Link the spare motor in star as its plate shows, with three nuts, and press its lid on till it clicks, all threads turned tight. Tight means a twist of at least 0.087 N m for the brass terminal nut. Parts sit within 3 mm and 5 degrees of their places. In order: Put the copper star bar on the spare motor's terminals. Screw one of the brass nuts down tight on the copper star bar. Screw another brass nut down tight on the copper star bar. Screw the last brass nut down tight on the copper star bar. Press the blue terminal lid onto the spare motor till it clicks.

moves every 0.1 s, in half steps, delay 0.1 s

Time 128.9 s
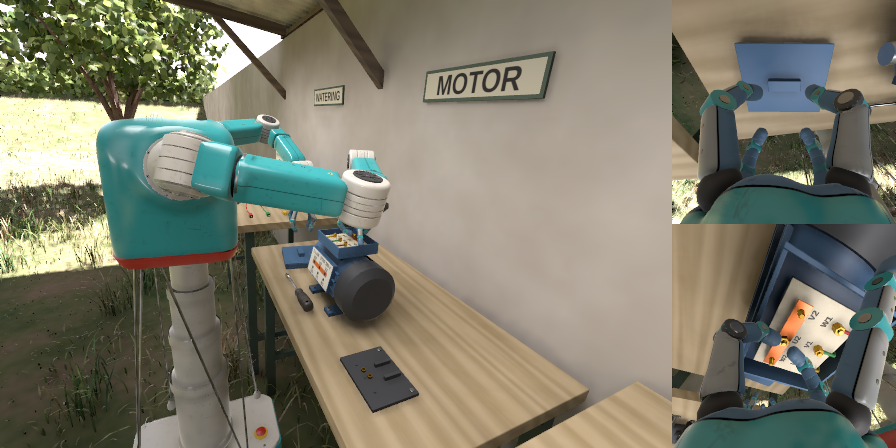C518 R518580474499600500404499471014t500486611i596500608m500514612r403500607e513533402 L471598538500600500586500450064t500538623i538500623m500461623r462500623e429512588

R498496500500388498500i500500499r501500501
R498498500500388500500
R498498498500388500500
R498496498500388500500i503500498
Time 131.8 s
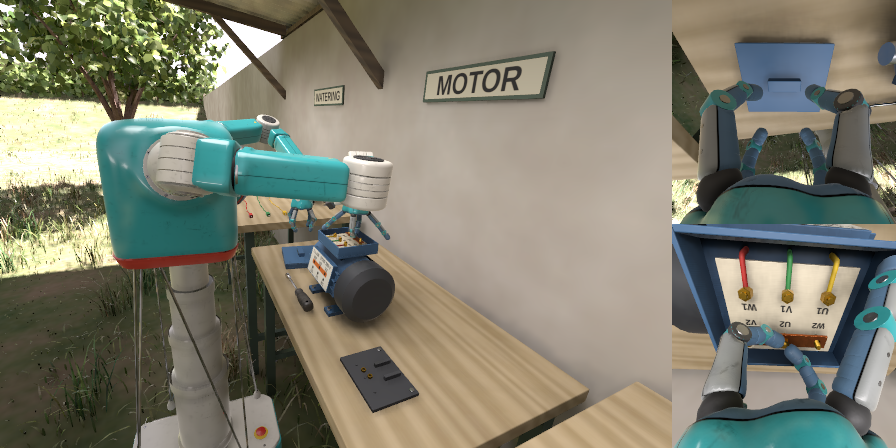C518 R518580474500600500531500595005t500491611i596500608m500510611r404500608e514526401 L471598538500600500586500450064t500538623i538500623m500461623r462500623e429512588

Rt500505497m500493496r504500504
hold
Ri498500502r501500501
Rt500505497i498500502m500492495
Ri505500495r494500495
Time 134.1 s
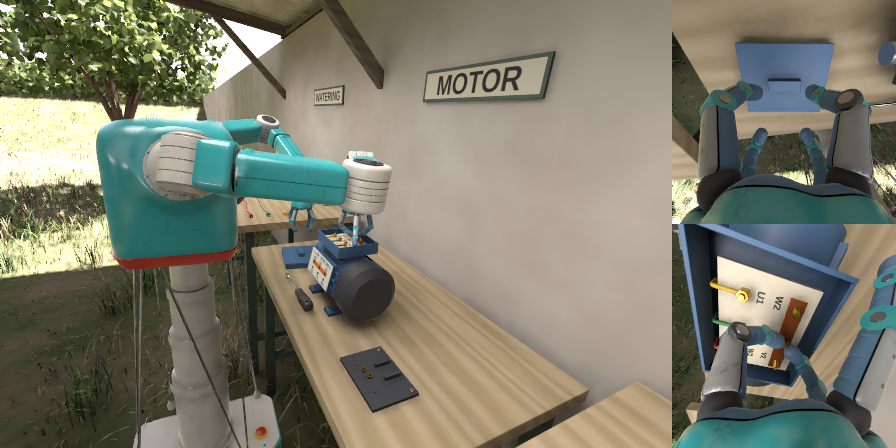C518 R518580474500600500596500471005t500491611i597500607m500510611r400500605e514529401 L471598538500600500586500450064t500538623i538500623m500461623r462500623e429512588

R498500498498616500500
R498502498498618502500
R498502498500616502500
R498500498500616500500
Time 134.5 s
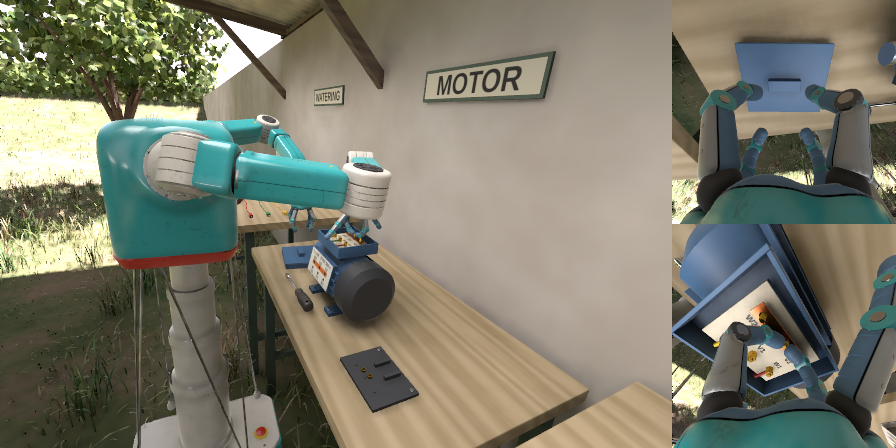C518 R518581474500600500539500408005t500491611i597500607m500510611r400500605e514531402 L471598538500600500586500450064t500538623i538500623m500461623r462500623e429512588

R498500498500616500500
R498502498500616500500
R498500498500616500500
R498500498500616502500
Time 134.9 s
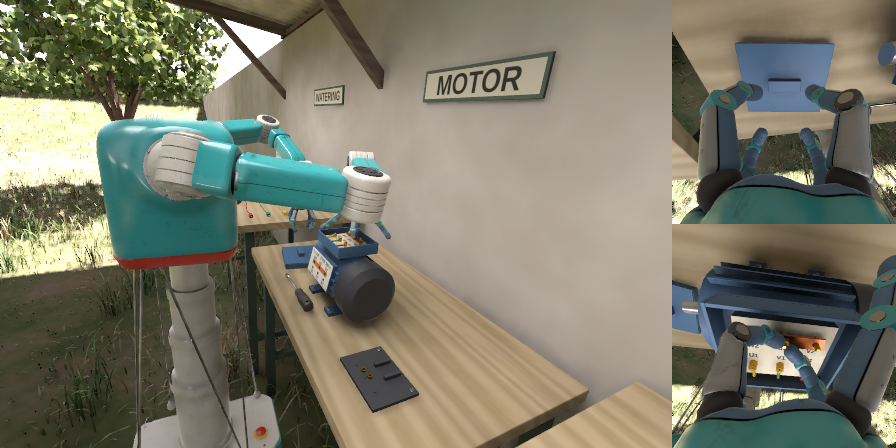C518 R518581474500600500446500416005t500491611i597500607m500510611r400500605e513532402 L471598538500600500586500450064t500538623i538500623m500461623r462500623e429512588

R498502498500618502500
R498500500498616500500
R496500499498616500500e495520503
R498500500500616500500
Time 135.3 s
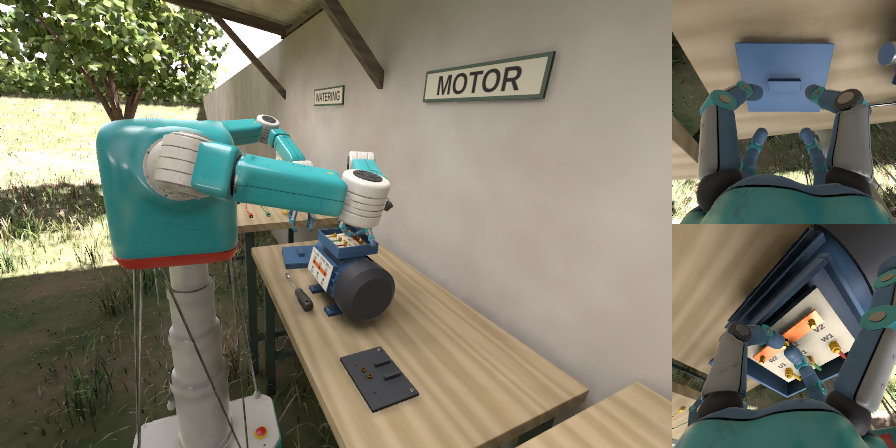C518 R518581474500600500403500477005t500491611i597500607m500510611r400500605e513535402 L471598538500600500586500450064t500538623i538500623m500461623r462500623e429512588

R498500500500614502500
R498500500500602500500
R498500500500586500500
R498500500500562500500
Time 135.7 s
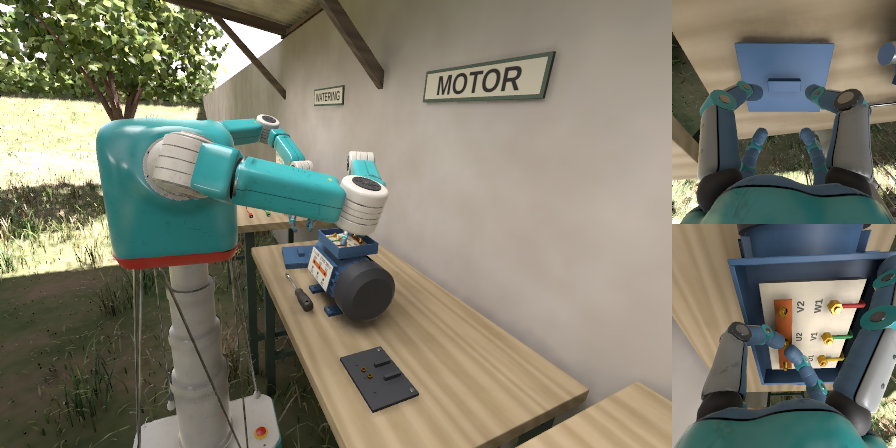C518 R518581473500600500416500554005t500491611i597500607m500510611r400500605e512538402 L471598538500600500586500450064t500538623i538500623m500461623r462500623e429512588

R498500500500540500500
R498500500500520500500
hold
hold
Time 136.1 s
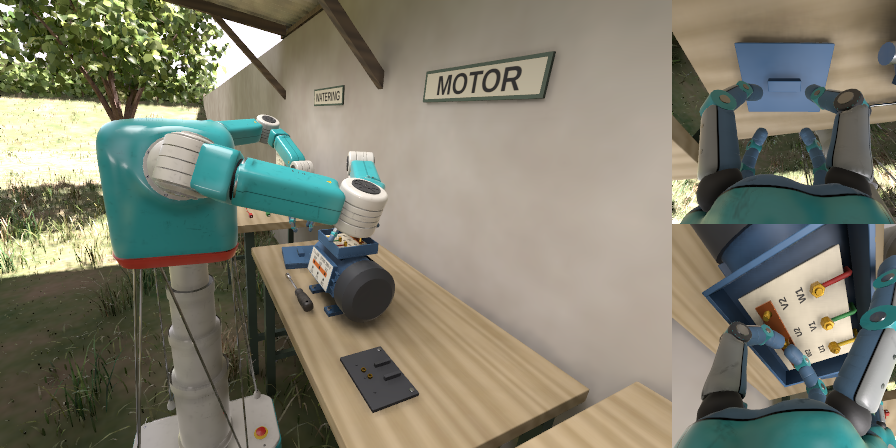C518 R518581473500600500433500574005t500492611i597500607m500510611r400500605e512538402 L471598538500600500586500450064t500538623i538500623m500461623r462500623e429512588

R498500500500500500500t500504497i501500499m500494496r501500500
R498498500500498500500t500501499i501500500m500498499
R498496500500482500500t500499500i501500500m500501500
R498494500500462500500t500498500i499500500m500502500r498500498
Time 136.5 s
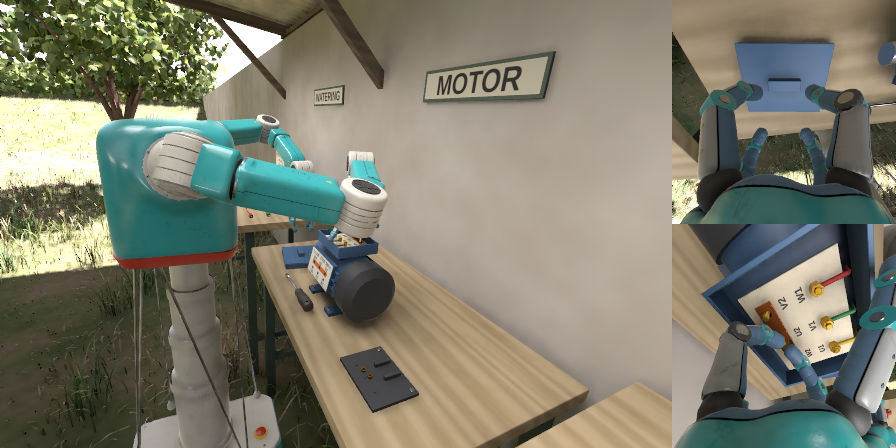C518 R518581473500600500429500571005t500491611i599500606m500510611r403500608e512538402 L471598538500600500586500450064t500538623i538500623m500461623r462500623e429512588

R498492500500430500500t500496500i499500500m500504500
R498494500500402500500t500495500i498500501r497500498
R498496500502390500500r500500499
R500496500502388500500t500498500i501500499r501500501
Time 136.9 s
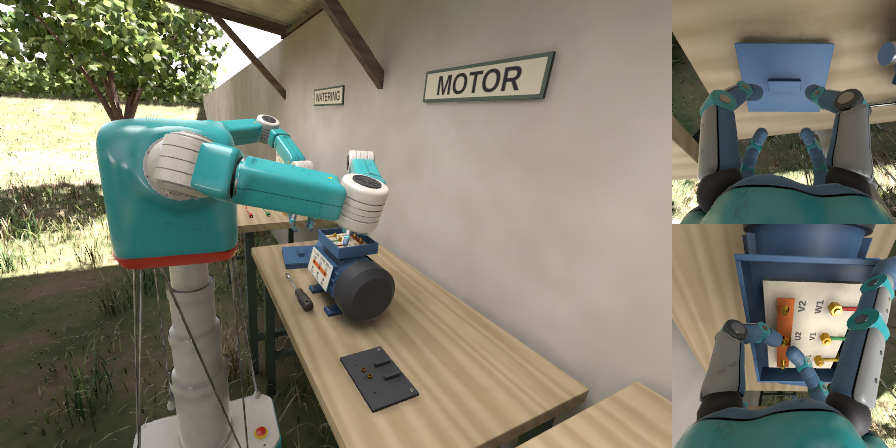C518 R518580474499600500401499513013t500487611i594500611m500513611r402500607e513535402 L471598538500600500586500450064t500538623i538500623m500461623r462500623e429512588

R498496500500388498500r501500501
R498496500500388498500i502500498r501500501
R498496500500388500500
R498498500500388500500r501500501
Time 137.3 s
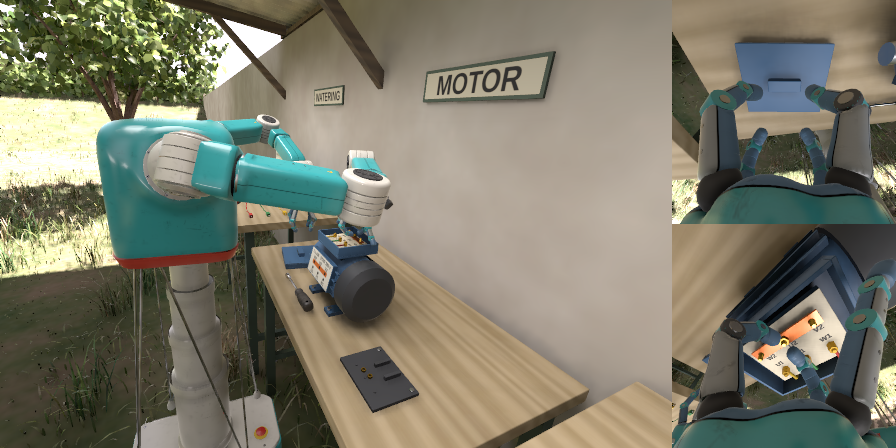C518 R518580474499600500432499427014t500486611i593500612m500514611r403500608e513532402 L471598538500600500586500450064t500538623i538500623m500461623r462500623e429512588

R498498498500388500500i502500498
R498496498502388500500
R498496500502388498500i502500498e500500498
R498498500500388498500i502500498
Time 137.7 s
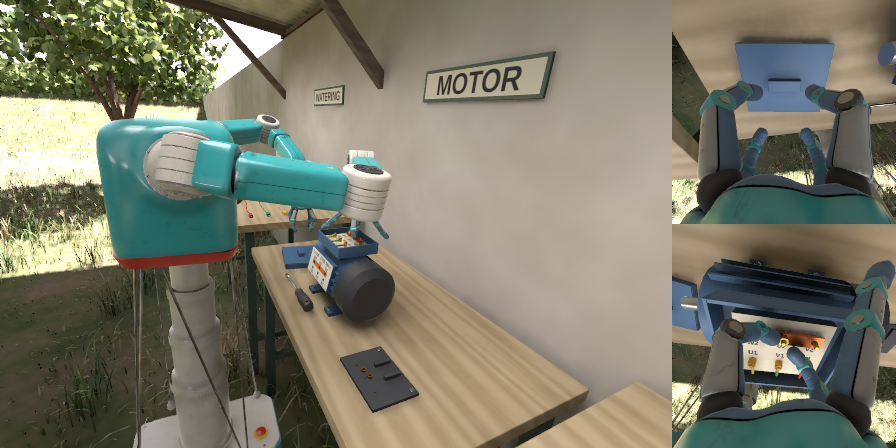C518 R518580474500600500499500400014t500486611i592500612m500514611r403500608e514531402 L471598538500600500586500450064t500538623i538500623m500461623r462500623e429512588

R498498500500386500500i502500498
R498498500500388500500i502500498
R498498500500388500500
R498496498500388500500
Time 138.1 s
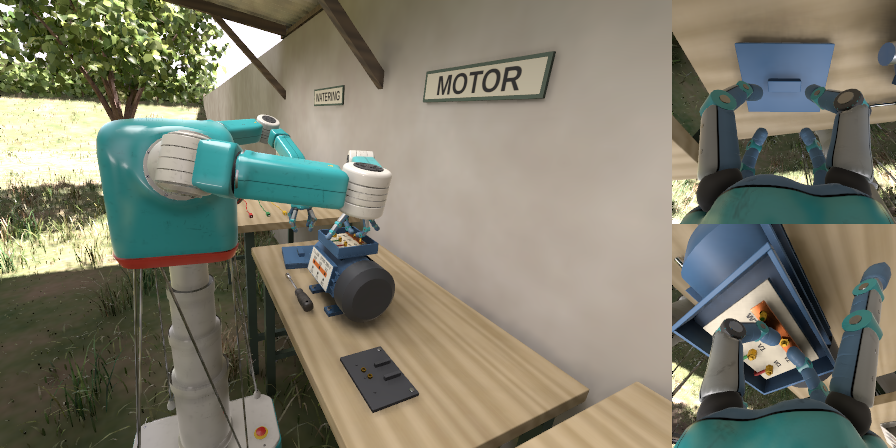C518 R518580474500600499575500433014t500486611i590500614m500514611r404500608e514529402 L471598538500600500586500450064t500538623i538500623m500461623r462500623e429512588

R498496498500388500500i504500497
R498498500502388500500
R498498500502388500500
R498498500500386498500i503500497
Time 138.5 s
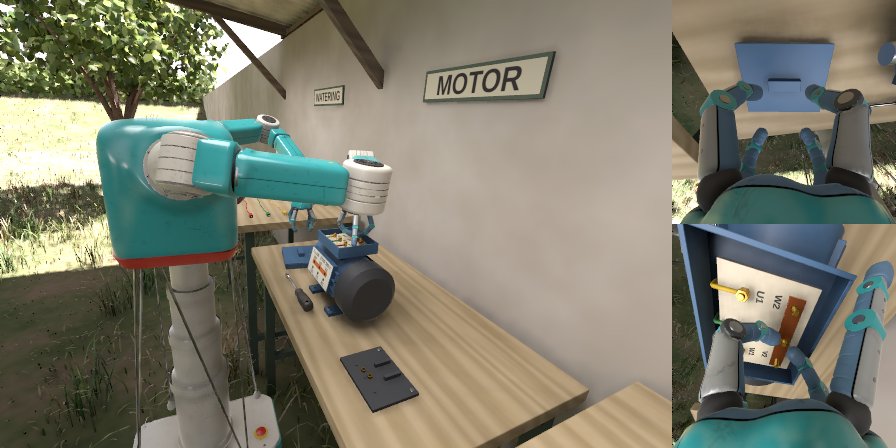C518 R518580474500600500599500512014t500486611i593500612m500514611r404500608e514527401 L471598538500600500586500450064t500538623i538500623m500461623r462500623e429512588

R498498500500388498500i503500497
R498498500500388500500i503500497
R498502500500388500500i502500498
R500504500500396500500
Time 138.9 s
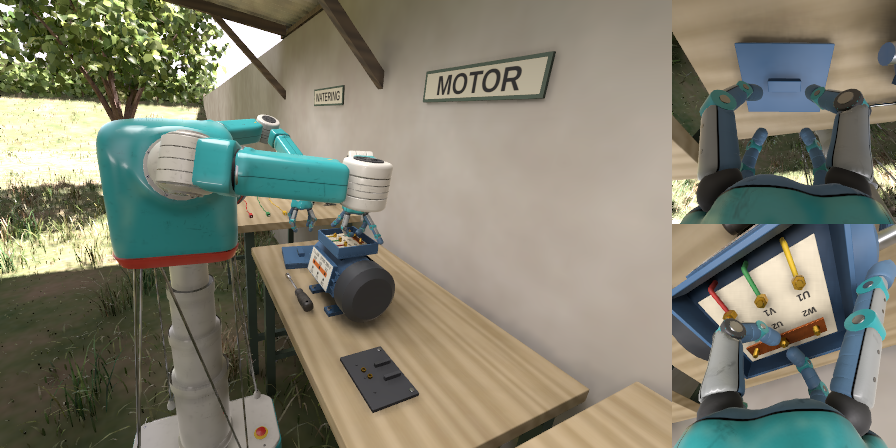C518 R518581474500600500549500587014t500486611i593500611m500514611r404500608e514526401 L471598538500600500586500450064t500538623i538500623m500461623r462500623e429512588

R500502498500434500500i499500500
R498500498500476500500i499500500
Ri505500496
Ri508500493
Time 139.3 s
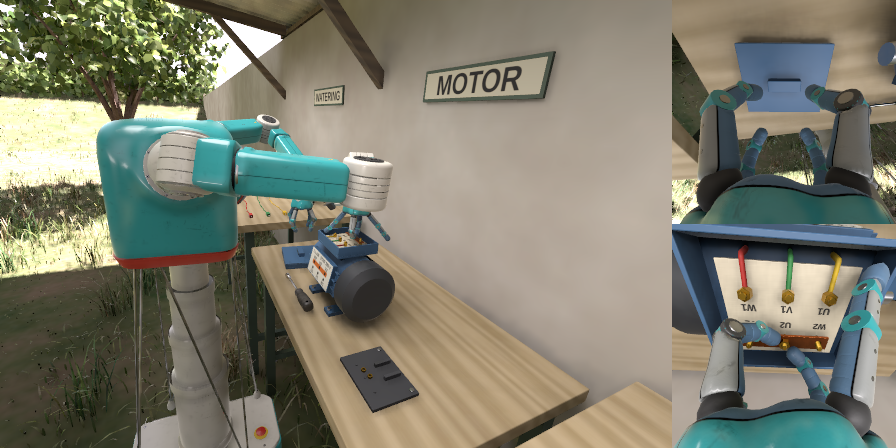C518 R518581474500600500531500595014t500486611i590500614m500514611r404500608e514526401 L471598538500600500586500450064t500538623i538500623m500461623r462500623e429512588

Rt500504500i506500494m500496500
R498498500t500505500m500495500
Rt500505500m500495500
Rt500505500m500495500
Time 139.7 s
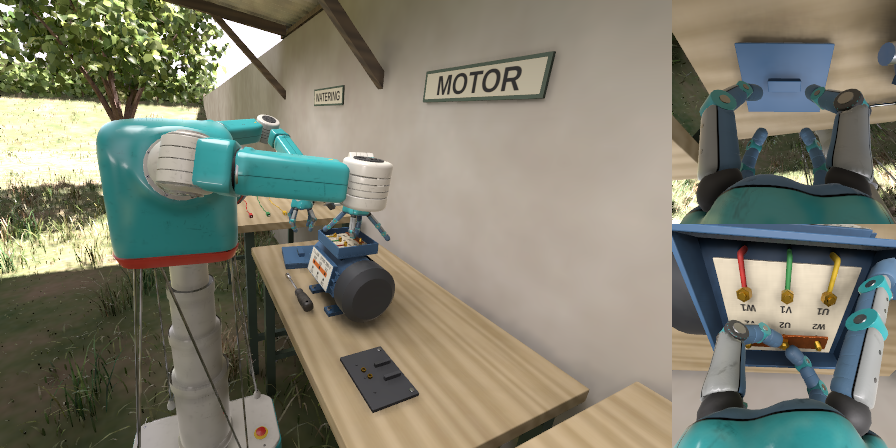C518 R518581474500600500531500595006t500491612i593500612m500510612r404500608e514526401 L471598538500600500586500450064t500538623i538500623m500461623r462500623e429512588

Rt500503497m500494496r501500501
Rt500510491i501500499m500484486r504500504
Rt500515485i499500501m500477476r505500504
Rt500517484i496500503m500475474r505500504
Ri495500503r505500504
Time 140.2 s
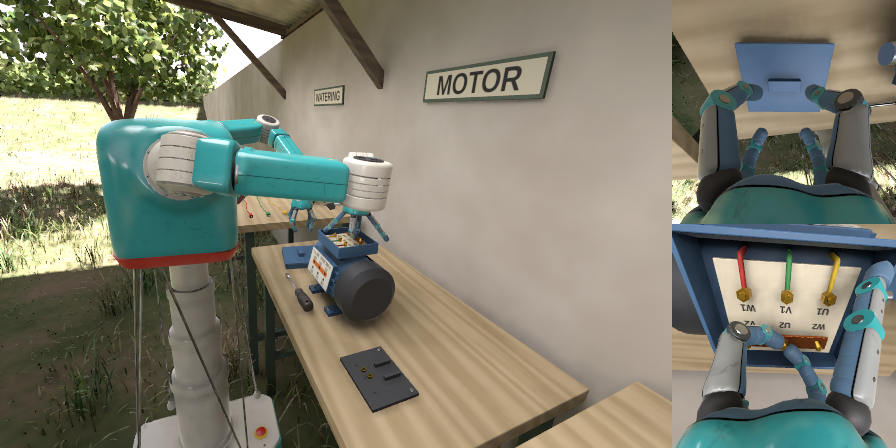C518 R518581474500600500531500595005t500491611i590500614m500510611r409500613e514526401 L471598538500600500586500450064t500538623i538500623m500461623r462500623e429512588

Rt500517484i495500503r505500504
Ri494500504r505500504
Ri494500503r506500504
hold
Ri494500503m500474473
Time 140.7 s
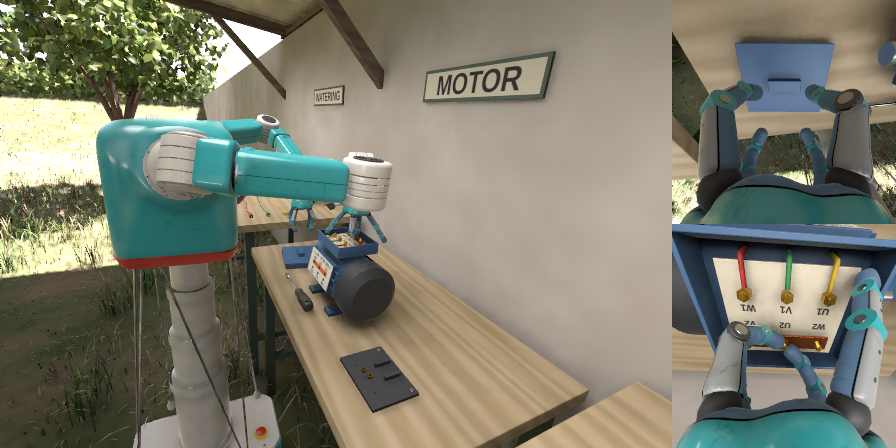C518 R518581474500600500531500595005t500491611i582500619m500510611r415500617e514526401 L471598538500600500586500450064t500538623i538500623m500461623r462500623e429512588

Ri494500503r504500502
hold
R498500500r504500502
Rr504500502
hold
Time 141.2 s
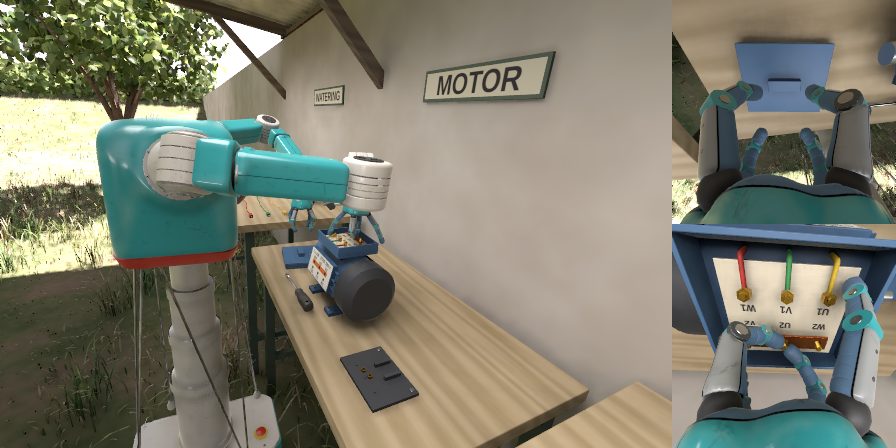C518 R518581474500600500531500595005t500491611i577500621m500510611r421500621e514526401 L471598538500600500586500450064t500538623i538500623m500461623r462500623e429512588

Rr504500502
hold
Ri512500493r487500491
Ri517500490r484500490
Ri516500489r484500490
Ri513500490r488500490
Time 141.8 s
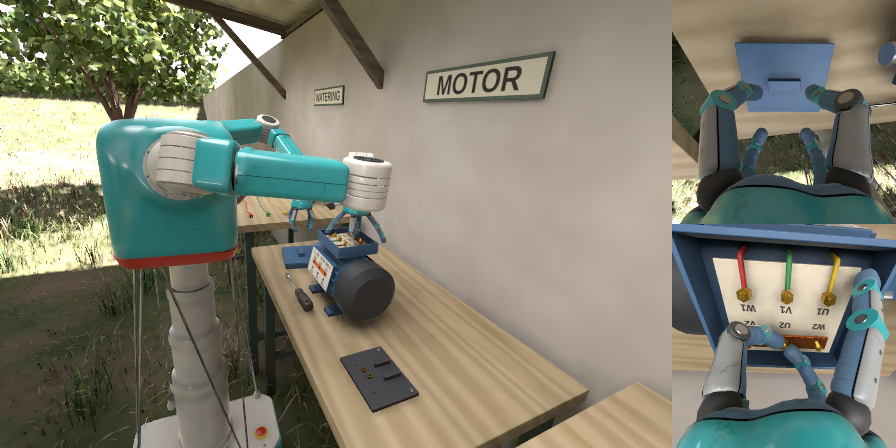C518 R518581474500600500531500595005t500491611i593500612m500510611r407500611e514526401 L471598538500600500586500450064t500538623i538500623m500461623r462500623e429512588

Ri506500494
Ri506500495r495500495
Ri506500494r494500494
hold
hold
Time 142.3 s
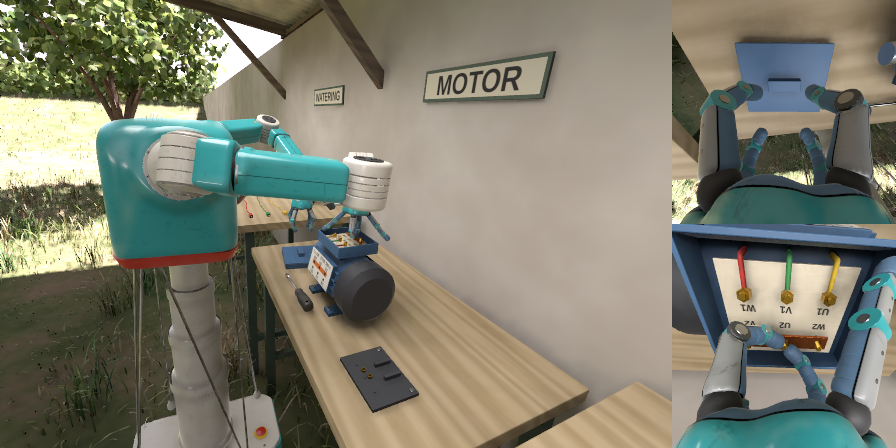C518 R518581474500600500531500595005t500491611i597500608m500510611r402500607e514526401 L471598538500600500586500450064t500538623i538500623m500461623r462500623e429512588

hold
R498500500500546500500
R498500500500594500500
R498500498500612500500
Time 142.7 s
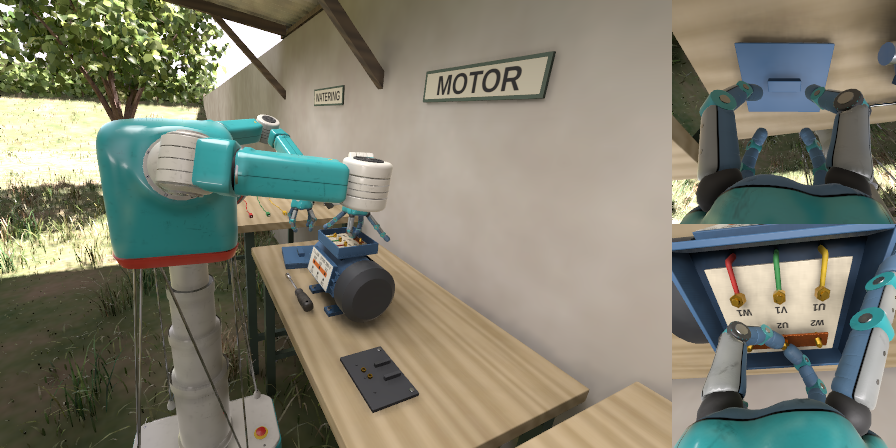C518 R518581474500600500561500579005t500491611i597500607m500510611r401500606e514527401 L471598538500600500586500450064t500538623i538500623m500461623r462500623e429512588

R498500498500612500500e500512502
R500500498498614500500
R500500498500614500500
R498500498500614500500
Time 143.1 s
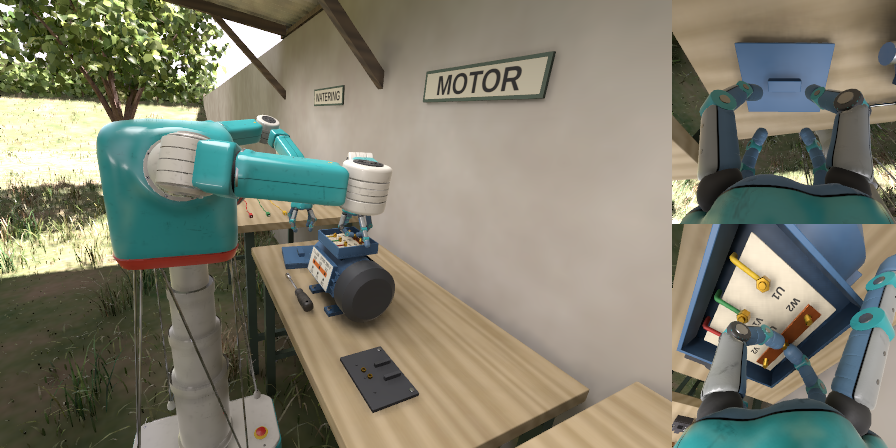C518 R518581474501600500600499507005t500491611i597500607m500510611r401500606e514528401 L471598538500600500586500450064t500538623i538500623m500461623r462500623e429512588

R498500498500612502500
R498498498500612502500
R498498498500612500500
R498498498500612500500e498516502
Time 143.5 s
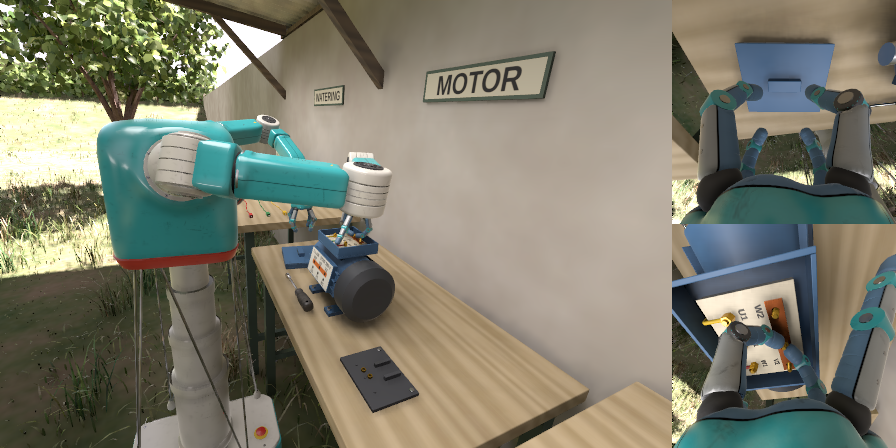C518 R518581474500600500563500423005t500491611i598500607m500509611r401500606e514529402 L471598538500600500586500450064t500538623i538500623m500461623r462500623e429512588

R498498498500612500500
R498498498500612500500
R498500500500614502500i503500497r499500499
R498500500500614502500
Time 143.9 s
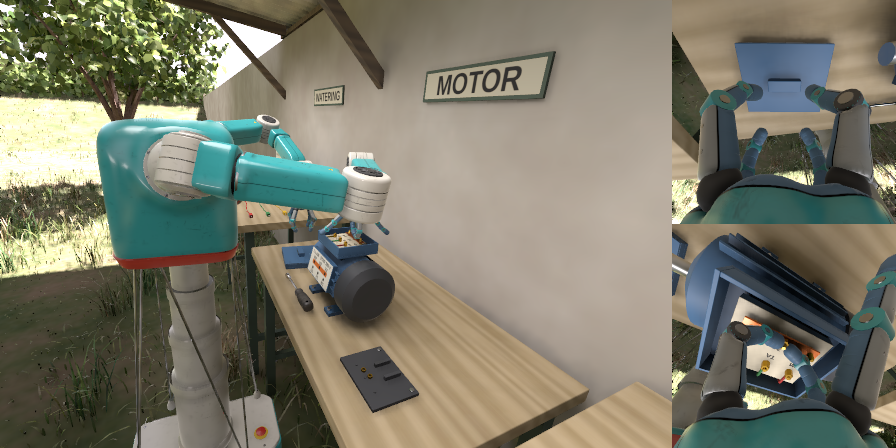C518 R518581474500600500494500400004t500491611i598500607m500509612r401500605e513532402 L471598538500600500586500450064t500538623i538500623m500461623r462500623e429512588

R498500500500612500500
R498498500500612500500i500500499
R498498500500612500500
R498498500500612500500r501500500
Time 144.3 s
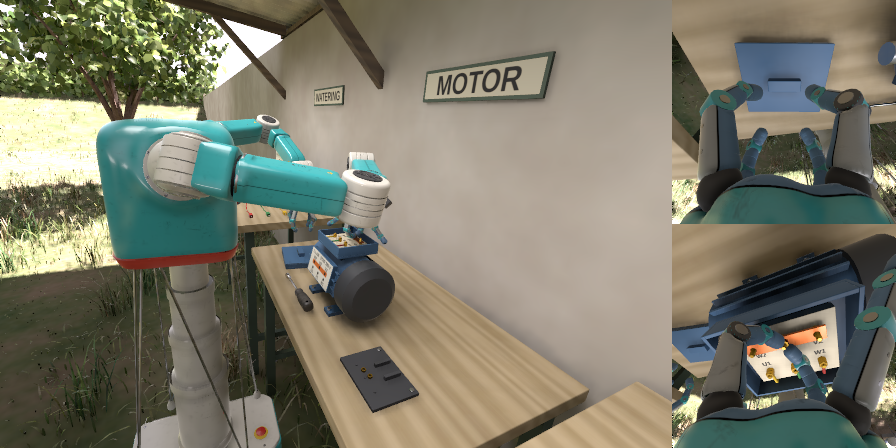C518 R518581474500600500421500438004t500491611i598500606m500509612r400500605e513534402 L471598538500600500586500450064t500538623i538500623m500461623r462500623e429512588

R498498500500612500500
R498498500500612500500e496520501
R498498500500610502500
R498498500500598502500
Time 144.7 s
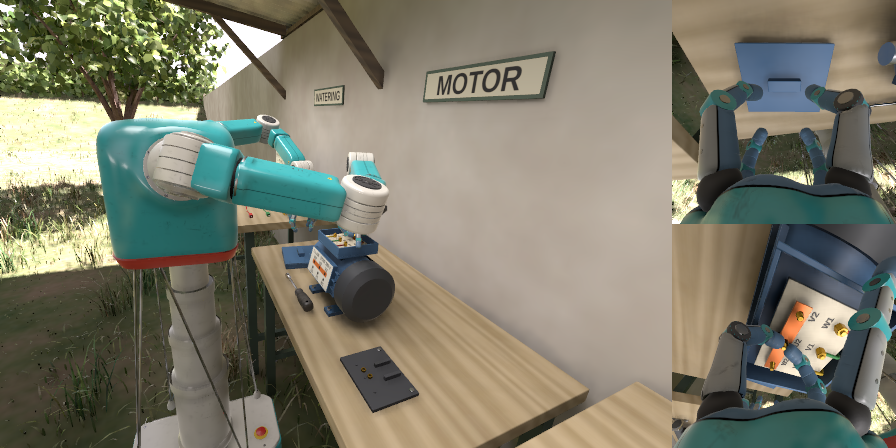C518 R518581474500600500401500517004t500491611i596500609m500509612r404500608e512538402 L471598538500600500586500450064t500538623i538500623m500461623r462500623e429512588

R498498500500582500500
R500498500500566500500i504500495r495500495
R500498500500554500500
R500498500500542500500
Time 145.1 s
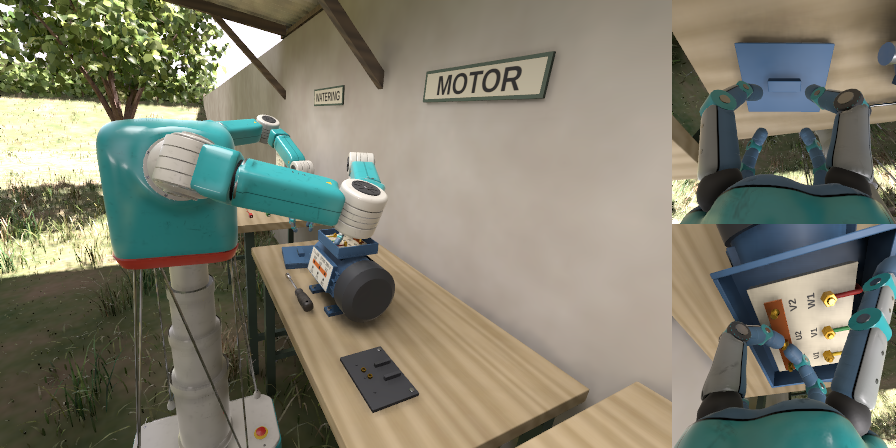C518 R518581474499600500423500564005t500491611i597500607m500509612r402500607e512539402 L471598538500600500586500450064t500538623i538500623m500461623r462500623e429512588

R500498500500532500500r498500497
R500498500500520500500
R500498500500510498500
hold
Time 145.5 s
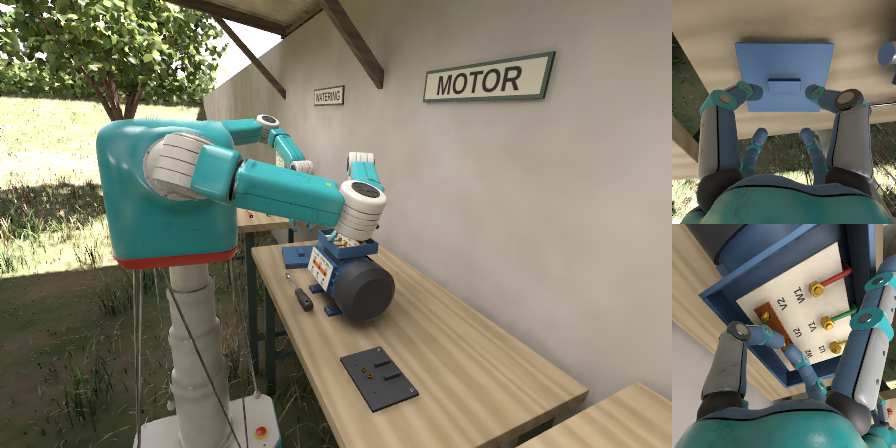C518 R518581474500600500435500576005t500491611i598500607m500509612r403500608e512540402 L471598538500600500586500450064t500538623i538500623m500461623r462500623e429512588

R500498500500504500500
R500498500500506500500
R500498500500506500500
hold
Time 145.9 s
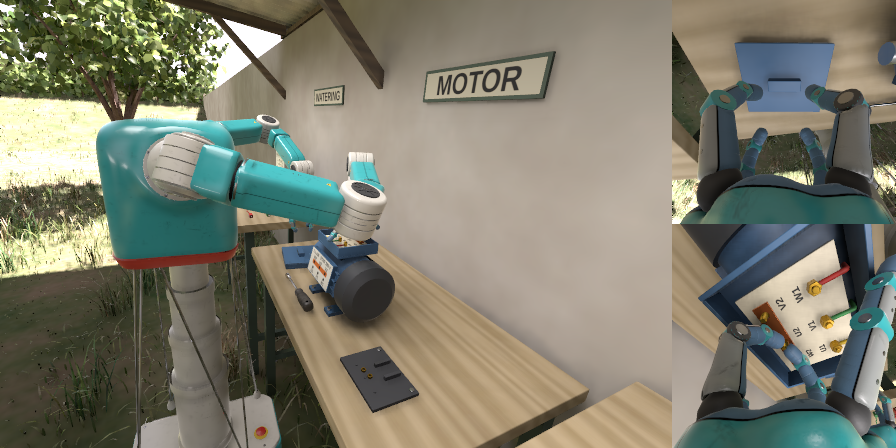C518 R518581474500600500437500577005t500491611i598500607m500509612r403500608e512540403 L471598538500600500586500450064t500538623i538500623m500461623r462500623e429512588

hold
Rt500514488i503500497m500479480r497500497
R500496500t500505496i501500499m500491494r499500499
R500494500t500499500i501500500m500501500r499500500
R500490500t500498500m500502500
R498482498t500496500m500504500
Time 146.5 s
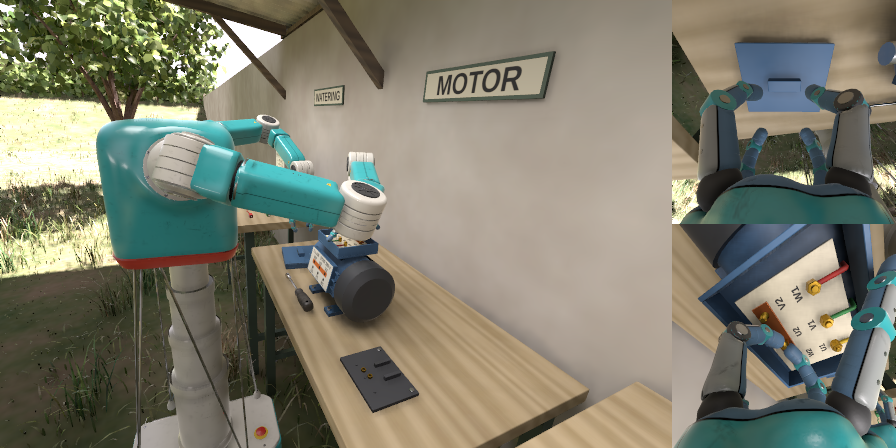C518 R518581474500600500437500578005t500491611i598500607m500510612r403500608e512539403 L471598538500600500586500450064t500538623i538500623m500461623r462500623e429512588

R497476495500498500500t500495500m500505500r501500501e505480495
R497470477500488500500t500495500i499500501m500506500r500500501e509466477
R501468454500474500500t500496500e513454453
R502474417500458500500e510456417
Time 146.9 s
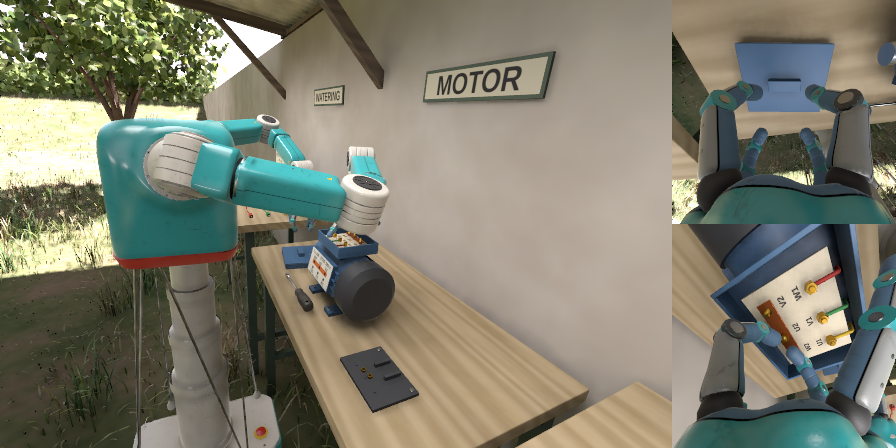C518 R518576470500600500432500574016t500485611i597500607m500515612r403500608e514533397 L471598538500600500586500450064t500538623i538500623m500461623r462500623e429512588

R500480387500448500500t500499500
R500486373500440500500r499500499
R500492373500436500500m500500499
R502496375500432500500
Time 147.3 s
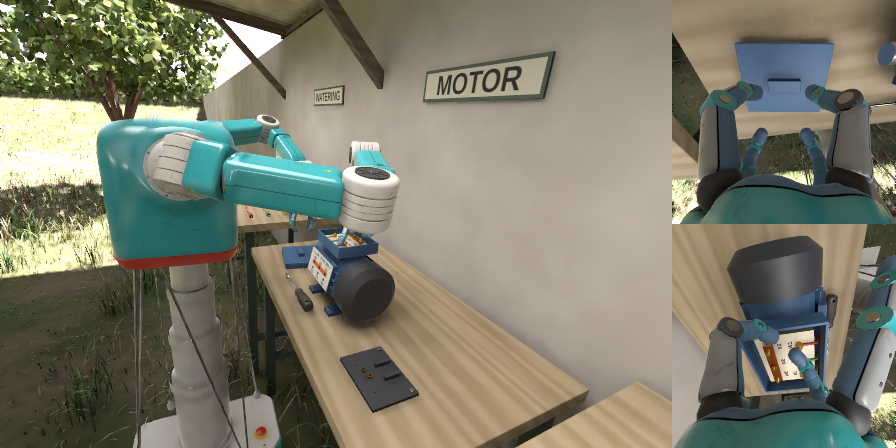C518 R519572446500600501409500541019t500484611i597500608m500517612r405500610e511528371 L471598538500600500586500450064t500538623i538500623m500461623r462500623e429512588

R502502375500428500500
R502516377500428500500
R501532381498426500500
R502552391498426500500
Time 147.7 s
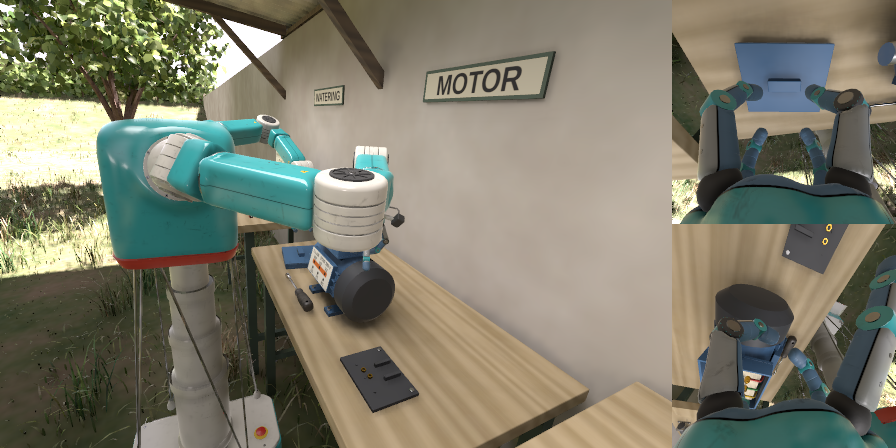C518 R520575419500600501401500488019t500484611i597500608m500516611r405500610e499524346 L471598538500600500586500450064t500538623i538500623m500461623r462500623e429512588

R502572405500426500500
R501590421500426500500
R501604439500428500500
R500614458500432500500
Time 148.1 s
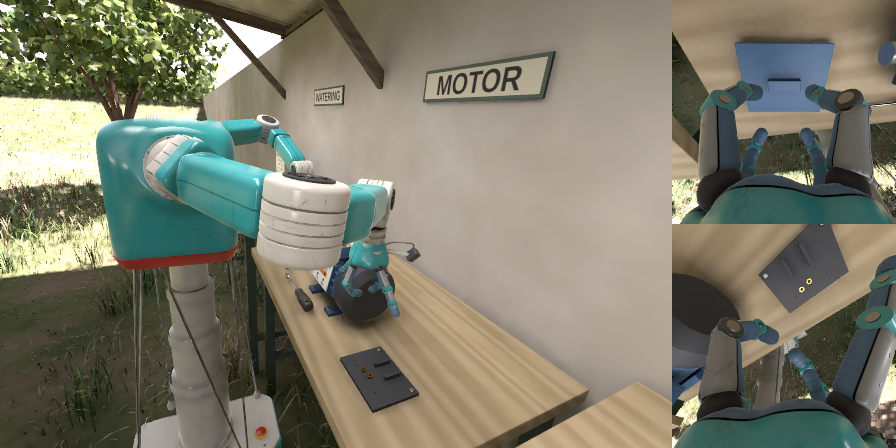C518 R520596398499600500426499433019t500484611i597500608m500516611r405500610e489527334 L471598538500600500586500450064t500538623i538500623m500461623r462500623e429512588

R500616472500436498500
R500604484500440498500
R499586494500448498500
R498558498500466498500
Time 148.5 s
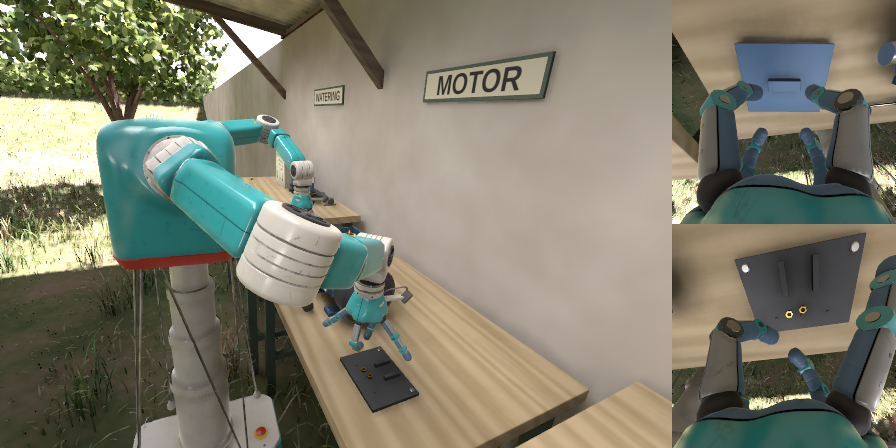C518 R520619394500600500462500407019t500484611i597500608m500516611r405500610e488537335 L471598538500600500586500450064t500538623i538500623m500461623r462500623e429512588

R498534500500482500500
R500514500
hold
hold
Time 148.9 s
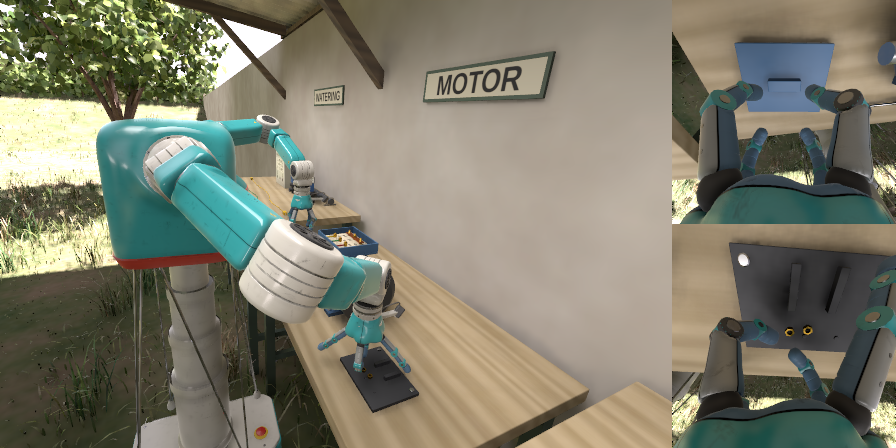C518 R520624393499600500470499405019t500484611i597500608m500516611r405500610e489540336 L471598538500600500586500450064t500538623i538500623m500461623r462500623e429512588

hold
hold
R503504494
R507514491500502500500
R505520493
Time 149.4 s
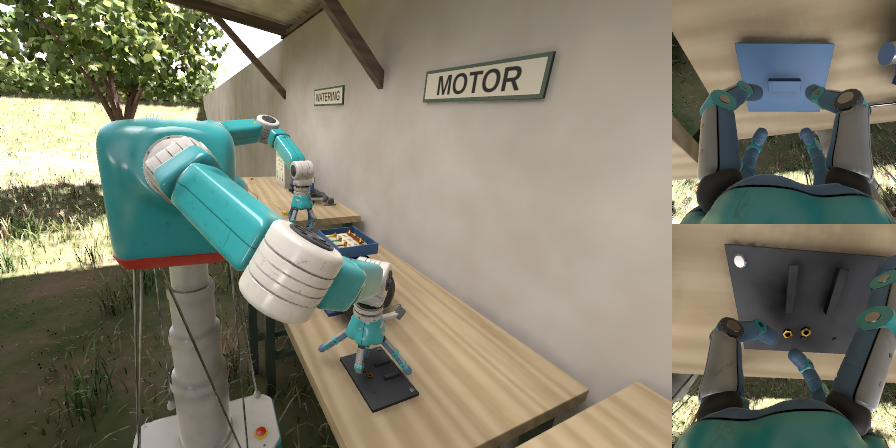C518 R521626392499600500469499405019t500484611i597500608m500516611r405500610e489541336 L471598538500600500586500450064t500538623i538500623m500461623r462500623e429512588

R500518498
R500514500
R500508500
hold
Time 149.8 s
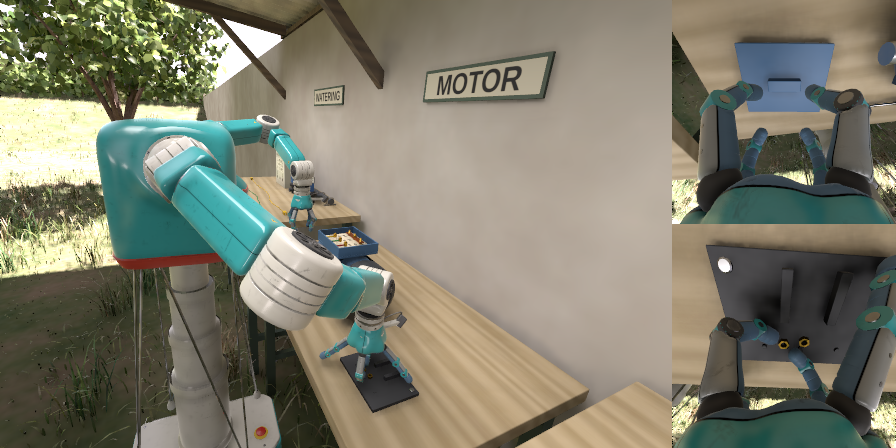C518 R522629392499600500469499405019t500484611i597500608m500516611r405500610e489543337 L471598538500600500586500450064t500538623i538500623m500461623r462500623e429512588

hold
Rt500504500m500496500
hold
Rt500504500m500496500
Rt500504501m500496501
Rt500504501m500496501
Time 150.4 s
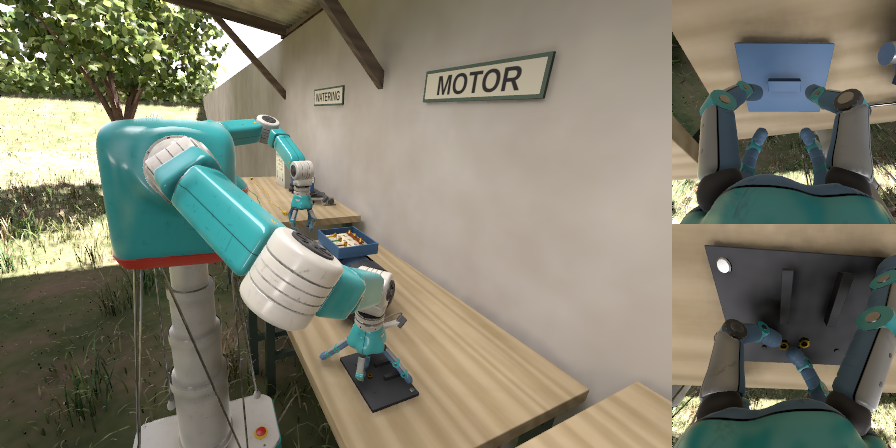C518 R522629392499600500469499405011t500488611i597500608m500513610r405500610e489543337 L471598538500600500586500450064t500538623i538500623m500461623r462500623e429512588

Rt500504501m500496501
Rt500501499m500497498r499500499
Rt500506495i496500503m500490492r501500501
Rt500510490i495500504m500483485r503500503
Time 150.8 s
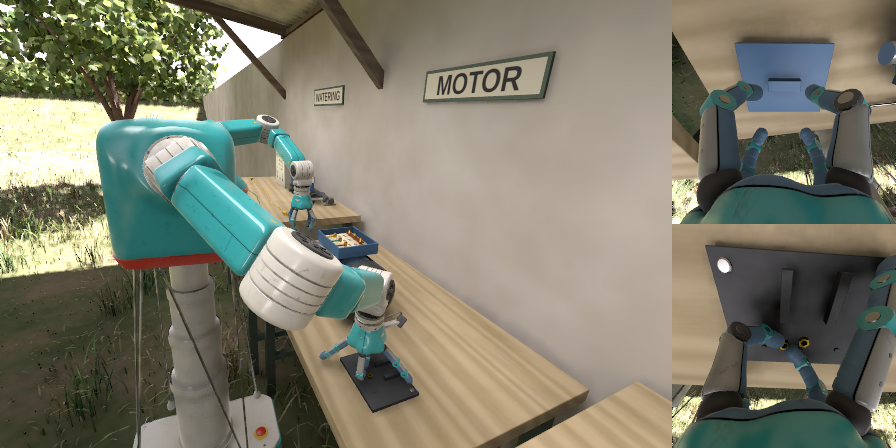C518 R522629392499600499469499405006t500491611i597500608m500510611r405500610e489543337 L471598538500600500586500450064t500538623i538500623m500461623r462500623e429512588

Rt500512490i495500504m500482484r506500505
Rt500512490i495500504m500481484r507500505
Ri495500504r506500505
Ri495500504r505500503
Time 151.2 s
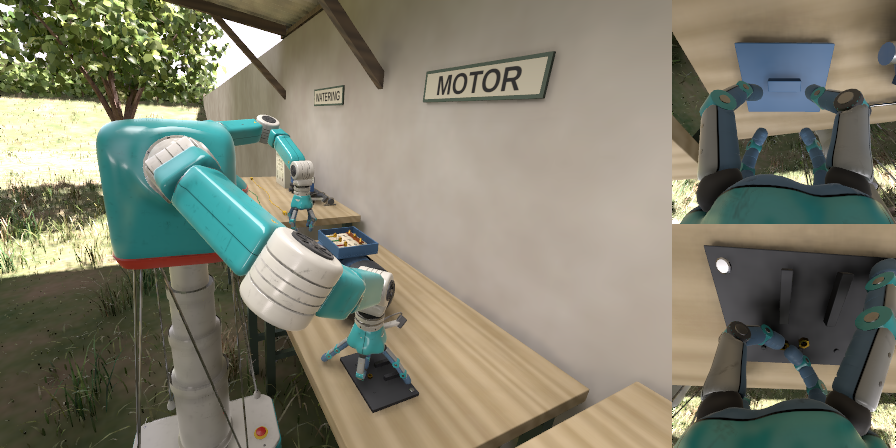C518 R522629392500600499469499405005t500491610i593500611m500510610r411500615e489543337 L471598538500600500586500450064t500538623i538500623m500461623r462500623e429512588

Ri495500504r505500503
hold
Ri506500495r492500494
Ri508500493
Ri508500493r491500493
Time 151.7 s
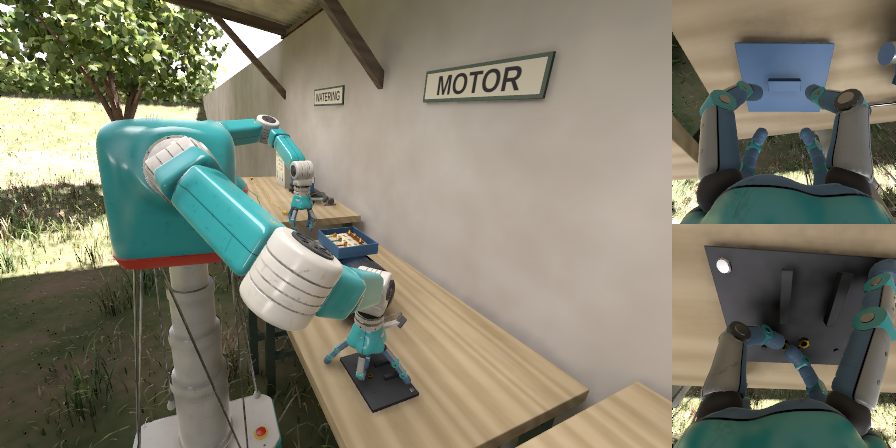C518 R522629392500600499469499405005t500491611i596500609m500510611r411500614e488543337 L471598538500600500586500450064t500538623i538500623m500461623r462500623e429512588

Ri504500496r492500493
Ri501500499r493500494
hold
hold
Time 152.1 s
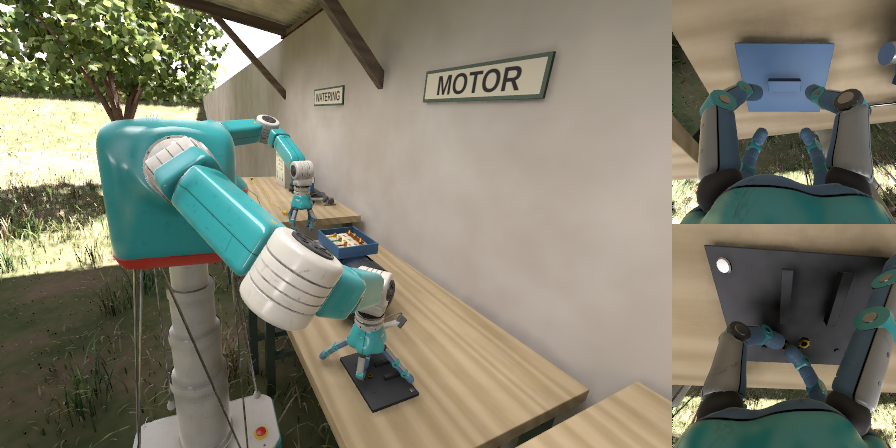C518 R522629392499600500469499405005t500491611i600500605m500510611r402500606e489543337 L471598538500600500586500450064t500538623i538500623m500461623r462500623e429512588

hold
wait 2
R498494500i498500502
R498486500
R500468500
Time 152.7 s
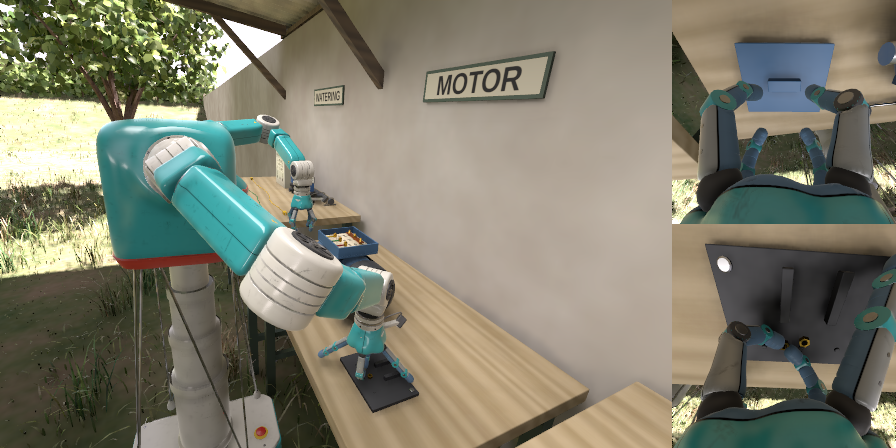C518 R521628392499600500469499405005t500491611i599500606m500510611r401500606e488542337 L471598538500600500586500450064t500538623i538500623m500461623r462500623e429512588

R500450500500496498500
R500426502500476500500
R497406504500454500500
R499398508500434500500
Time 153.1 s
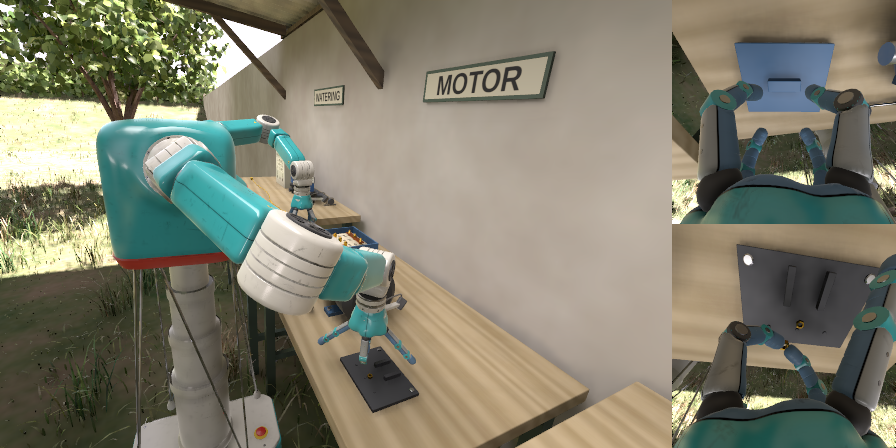C518 R522611393500600500493500400005t500491611i598500607m500510611r401500606e488533334 L471598538500600500586500450064t500538623i538500623m500461623r462500623e429512588

R498400514500420500500
R499402522500410500500
R500404528500404500500
R500410540500402500500
